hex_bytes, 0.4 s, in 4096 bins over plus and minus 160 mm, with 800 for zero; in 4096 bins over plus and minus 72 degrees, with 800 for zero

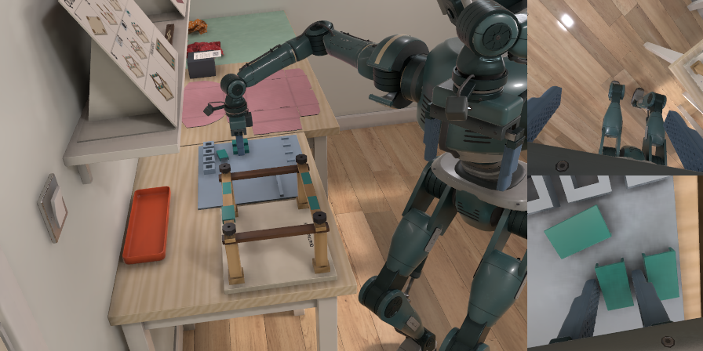R -139 820 1425, 0 100 0, -9 0 100, 36. L 266 442 667, 0 100 0, -65 0 76, 110. Base. Camera 840, -4 55 84, 100 8 0

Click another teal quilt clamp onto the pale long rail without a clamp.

803800804800800800FFB800800800800800800000800800800
